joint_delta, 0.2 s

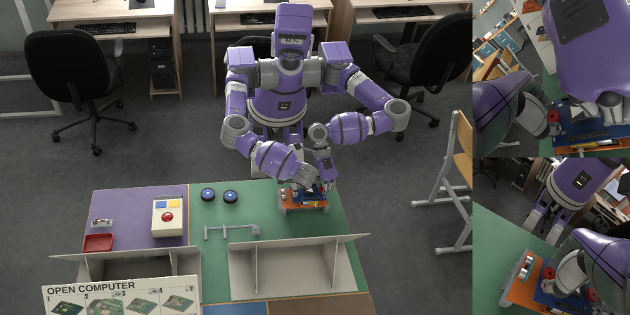R joints 113 14 -99 69 124 -98 -118, 452 -22 81, 0 0 -100, -99 12 0, 10, tips 15 29 124, 15 65 125, 6 43 74, -10 40 66. L joints 112 36 -100 127 45 -95 110, 453 82 80, 0 0 -100, -96 -29 0, 10, tips 15 -28 124, 15 -64 126, 7 -44 74, -10 -41 66. Torso joints 432. Base. Camera 1549 -325 1363, -71 5 -70, 8 100 -1

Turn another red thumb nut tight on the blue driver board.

R495526510522509538566495t501503499i501496499m500500500r500500500 L506529492515482558428490t501493498i502509497m499500499r500500499
